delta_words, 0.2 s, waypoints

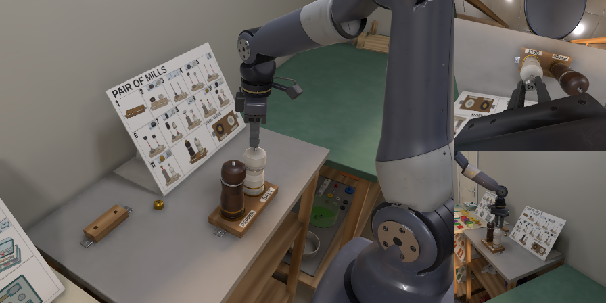R 67 472 720, 1 100 0, -9 0 -100, 24. Base. Camera 648, 0 58 82, 100 -1 0

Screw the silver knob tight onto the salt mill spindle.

R right 3 down 8 near 4 tipaway 0 close 24 B500500500
